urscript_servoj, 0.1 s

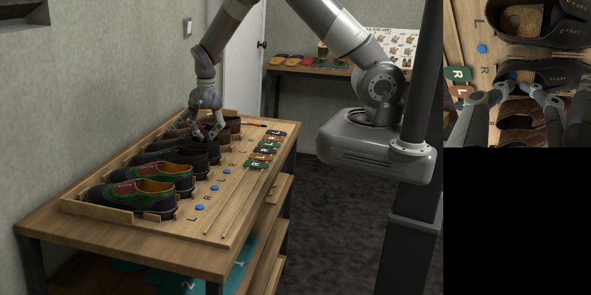R joints -23 40 -30 105 15 50 -48, 598 -10 112, 0 0 -100, 98 20 0, 9, tips 0 -17 176, 30 123 159, 0 15 178, -30 125 157. Torso joints 852. Base. Camera -135 1151 641, 46 -80 -39, -86 -50 2
servoj([-0.3948, 0.6971, -0.5286, 1.8301, 0.2687, 0.8722, -0.8340])
rq_move(240)
set_thumb([0.000, -0.017, 0.176])
set_index([0.030, 0.123, 0.159])
set_middle([0.000, 0.015, 0.178])
set_ring([-0.030, 0.125, 0.157])
set_torso([0.852])
set_base([0.000, 0.000, 0.0000])

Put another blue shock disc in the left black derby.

servoj([-0.4086, 0.6611, -0.5472, 1.8243, 0.2252, 0.9205, -0.8255])
rq_move(233)
set_thumb([0.000, -0.019, 0.176])
set_index([0.030, 0.125, 0.157])
set_middle([0.000, 0.017, 0.178])
set_base([0.000, 0.000, 0.0003])
